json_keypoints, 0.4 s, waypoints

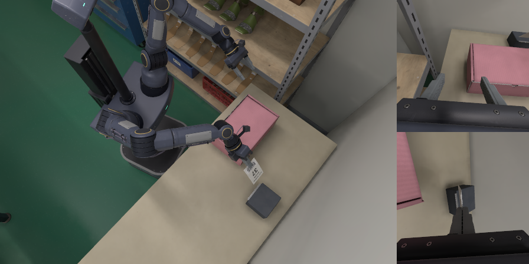R 707 -96 205, 69 -17 -71, 68 -18 71, 0. L 522 321 235, 78 -22 -59, -27 -96 1, 70. Base. Camera 665 -431 1329, -19 31 -93, 90 44 -3
{"right": {"points": [624.9, -75.2, 289.6, 700.2, -94.4, 197.6, 714.0, -97.9, 211.8]}, "left": {"points": [428.5, 347.4, 306.1, 509.7, 277.3, 236.0, 533.7, 364.0, 234.7]}, "base": [0.0, 0.0, 0.000]}

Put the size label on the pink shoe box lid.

{"right": {"points": [550.6, 52.0, 327.8, 632.1, 30.9, 241.6, 644.7, 27.7, 256.7]}, "left": {"points": [428.6, 347.7, 306.0, 509.8, 277.6, 235.9, 533.8, 364.3, 234.6]}, "base": [-0.1, 0.1, 0.000]}
